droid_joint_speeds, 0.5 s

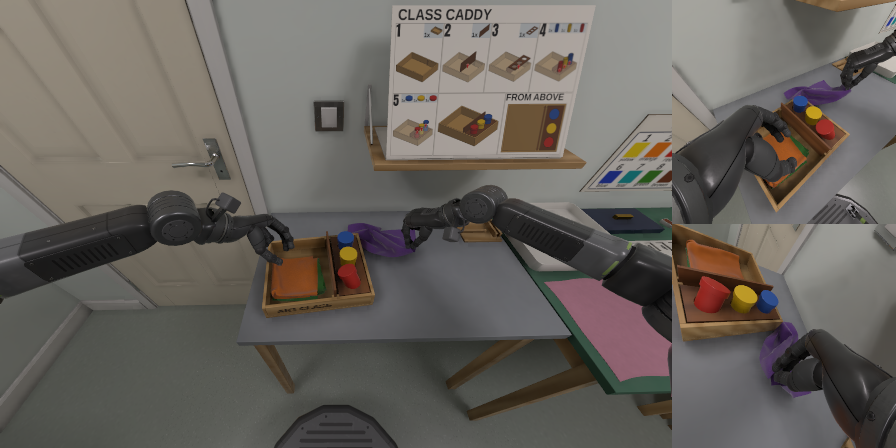R joints 73 54 -79 93 88 -48 -15, 529 -213 113, 2 2 -100, 65 76 3, 0, tips 15 39 126, 25 49 125, 6 49 127, -10 43 56, -22 42 51. L joints 84 62 -89 118 83 -42 55, 432 122 192, -22 -53 -82, -96 25 9, 32, tips 14 -23 124, 24 -71 125, 7 -70 125, -10 -40 66, -21 -39 60. Torso joints 297. Base. Head 0 42. Camera 94 0 611, 72 0 -70, 0 -100 0

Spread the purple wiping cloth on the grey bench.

[0.01, 0.04, 0.02, 0.06, 0.02, -0.02, 0.00, 1.00, 0.000, 0.000, 0.000, 0.000, 0.000, 0.000, 0.000, 0.000, 0.000, 0.000, 0.000, 0.000, 0.000, 0.000, 0.000, 0.00, 0.00, 0.00, 0.00, 0.00, 0.00, 0.00, 0.67, 0.000, 0.000, 0.000, 0.000, 0.000, 0.000, 0.000, 0.000, 0.000, 0.000, 0.000, 0.000, 0.000, 0.000, 0.000, 0.000, 0.000, 0.000, 0.000, 0.00, 0.00]
